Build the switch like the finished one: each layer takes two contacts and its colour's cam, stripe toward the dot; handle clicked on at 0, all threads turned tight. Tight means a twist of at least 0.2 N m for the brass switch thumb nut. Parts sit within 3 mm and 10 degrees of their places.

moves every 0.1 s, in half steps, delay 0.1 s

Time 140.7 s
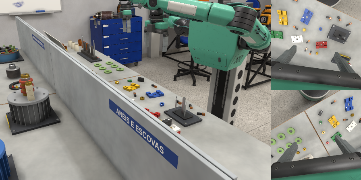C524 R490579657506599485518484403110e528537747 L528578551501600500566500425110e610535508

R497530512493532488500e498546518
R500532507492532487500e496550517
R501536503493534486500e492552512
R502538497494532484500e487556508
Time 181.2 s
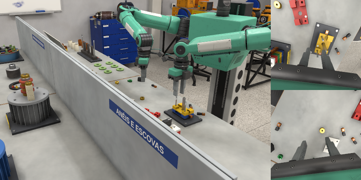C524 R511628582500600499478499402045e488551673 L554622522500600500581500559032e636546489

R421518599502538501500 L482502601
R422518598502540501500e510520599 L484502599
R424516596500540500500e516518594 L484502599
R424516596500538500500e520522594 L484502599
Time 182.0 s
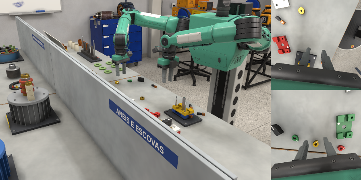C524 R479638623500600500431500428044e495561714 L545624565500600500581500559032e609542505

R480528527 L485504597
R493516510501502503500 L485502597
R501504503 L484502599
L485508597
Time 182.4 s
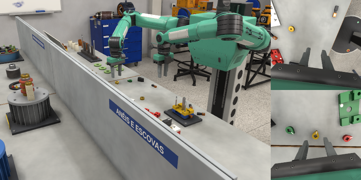C524 R474643629500600500427500432044e496563716 L541625586500600500581500559032e596543518

R503496499500500500500 L486516596e443508573
L486532588
L488548578
L494558553
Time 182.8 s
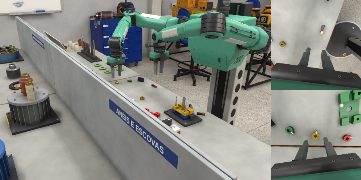C524 R474643629500600500427500432044e496563716 L538630605500600500581500559032e584546533

L497560531
R503498499 L500548514
L502532504
L503514502
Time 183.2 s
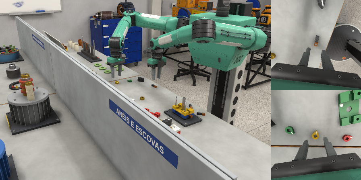C524 R474643629500600500427500431044e496563716 L537641612500600500581500559032e580553537

L503504499
hold
hold
hold
hold
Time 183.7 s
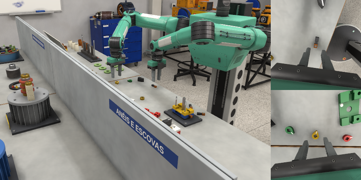C524 R474643629500600500427500432044e496563716 L537643612500600500581500559032e580553537

R504496498 L504498498
R505496496
L502498497
hold
L503498499
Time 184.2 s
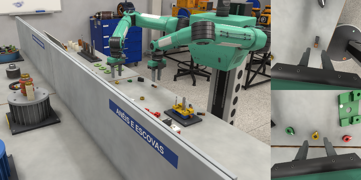C524 R474643628500600500427500432044e496563716 L537643611500600500581500559032e581553537

hold
L503504499
L503516499500502500500
L503530499
L502538501
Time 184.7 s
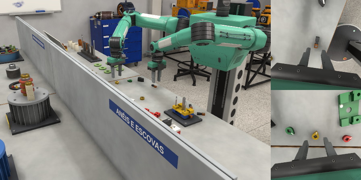C524 R474643628500600500427500432044e496563716 L537646611500600500581500558032e580555537

L502538501
L501528498
L503516499500500500468
L503508499
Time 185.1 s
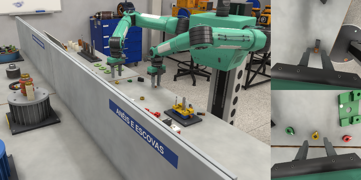C524 R474643628500600500427500432044e496563716 L537653611500600500581500558024e579559538

hold
hold
L504492498
L504476493
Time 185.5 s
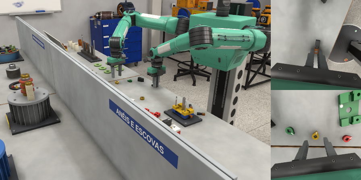C524 R474643628500600500427500432044e496563716 L537653611501600500581500558010e579559538

L509458479
L519448448
L530446417500502500500
L536452397e562464416
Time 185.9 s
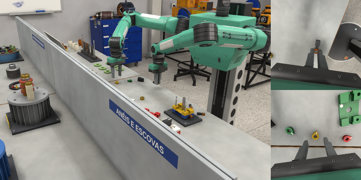C524 R474643629500600500427500432044e496563716 L540643601500600500582500558010e586552528

L539460389500502500500e572464415
L540464387500502500500
L541464386
L540464387498502499500
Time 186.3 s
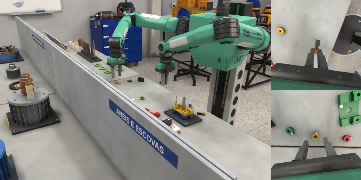C524 R474643628500600500427500432044e496563716 L548635577500600500582500557010e603545509

L539466385498504499500
L539466385e592486438
L539464385500502500500e594488447
L540464387500502500500e594490454
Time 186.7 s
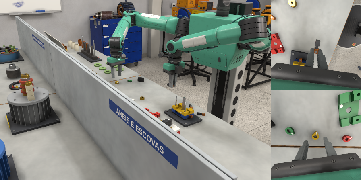C524 R474643628500600500427500432044e496563716 L556628552500600500584500555010e623542496

L541466386
L539466385498502499500
L541468386498504499500
L541472386e585506476
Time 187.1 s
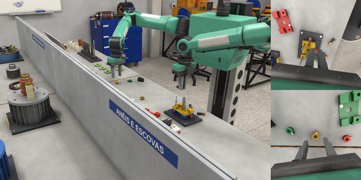C524 R474643628500600500427500432044e496563716 L564621528500600500585500553010e644542487

L537484395e571510482
L530508413e552516486
L521536438e528524490
L511564469e504532491
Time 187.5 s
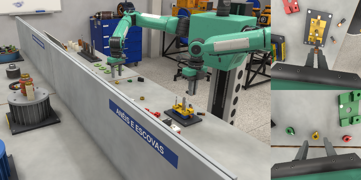C524 R475643628500600500427500432044e496563716 L570623509500600500585500553010e657545484

L503574492e488534492
L502560501
L502538501
L502518501
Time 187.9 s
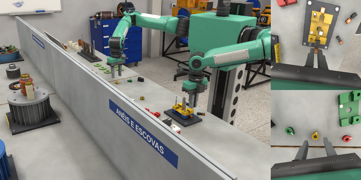C524 R474643628500600500427500432044e496563716 L570636508500600500585500553010e655551483

hold
hold
R503508502 L502502501500502500500
R504518500 L501508503500504500500
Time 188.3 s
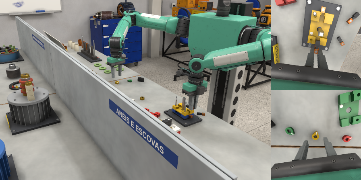C524 R475643628500600500427500432044e496563716 L570637508500600500585500553010e655552483

R504526500 L499512502
R502530501 L500512500
R502530501 L502518501
R503526499 L502524501
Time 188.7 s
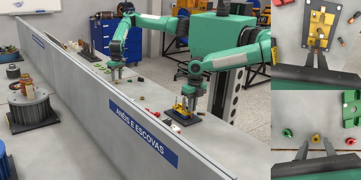C524 R475650629500600500427500432044e495565715 L570640508500600500586500551010e654553483

R503518499 L503522499
R503512499500500500460 L503514499502502501512
R503506502500500500460
R502500501500500500462 L502500501499500502500
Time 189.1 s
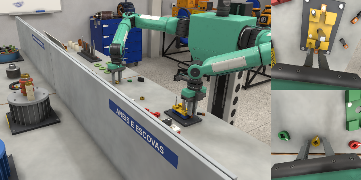C524 R475653629500600500427500432024e495566714 L570644508500600501586500551022e653555482

hold
R503494499 L502494501
R508478495 L501478498
R514462485 L501462491500498500500
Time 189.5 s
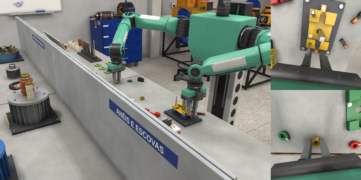C524 R475652628500600500427500432023e495565714 L570642508500600500586500551022e654554482

R536452459500502500500e489478469 L501452462500484500500e513480501
R558450433500506500500e479472444 L499450428500466500504e518480502
R572456411502510501500e475472422 L495458397502448501500e516486501
R580464402500512500500e474476404 L495470380502434501504
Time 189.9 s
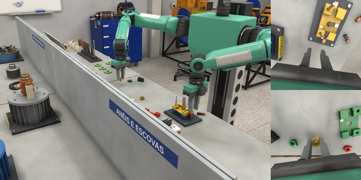C524 R485642615500600500424500435023e491560704 L569633494500600500572500569026e658551483

R584470400500514500500e477474399 L493476374500426500500
R583470401498516499500e484474389 L494480377500426500500
R583472401498516499500 L492486383500426500500
R583472401500516500500 L494496396497428501500
